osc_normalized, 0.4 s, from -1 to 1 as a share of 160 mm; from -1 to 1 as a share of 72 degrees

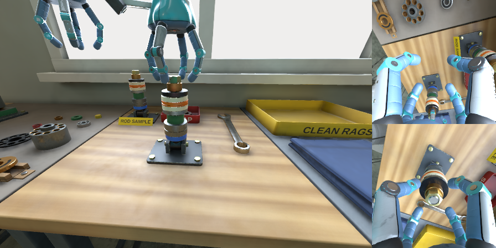R 460 29 189, 0 0 -100, 93 -36 0, 59, tips 0 -36 123, 37 0 123, 0 36 123, -36 0 123. L 540 266 255, -1 1 -100, 88 48 0, 59, tips 0 36 123, 36 0 123, 0 -37 123, -37 0 123. Base. Camera 170 1 211, 91 1 -41, 1 -100 0

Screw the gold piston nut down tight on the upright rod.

[-0.065, -0.091, 0.294, 0.000, 0.000, 0.000, 0.05, 0.000, 0.000, 0.000, 0.000, 0.000, 0.000, 0.000, 0.000, 0.000, 0.000, 0.000, 0.000, 0.000, 0.000, 0.000, 0.000, 0.000, 0.000, 0.06, 0.000, 0.000, 0.000, 0.000, 0.000, 0.000, 0.000, 0.000, 0.000, 0.000, 0.000, 0.000, 0.000, 0.000, 0.000]
